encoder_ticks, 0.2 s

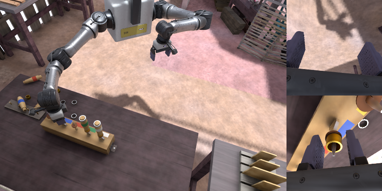R joints 69 59 -48 55 67 -103 -100, 552 -636 147, -1 0 -100, -100 2 1, 40. L joints 104 18 -85 103 105 -96 86, 448 3 277, 0 0 -100, 0 -100 0, 94. Torso joints 262. Base. Camera 1151 -518 983, -53 32 -79, 45 89 6
2832,2724,1498,2668,2812,881,909,40,3228,2257,1078,3218,3240,958,3024,94,262,0,0,2048

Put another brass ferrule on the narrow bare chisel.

2859,2725,1500,2670,2806,852,907,40,3228,2257,1078,3218,3240,958,3024,94,262,0,0,2048
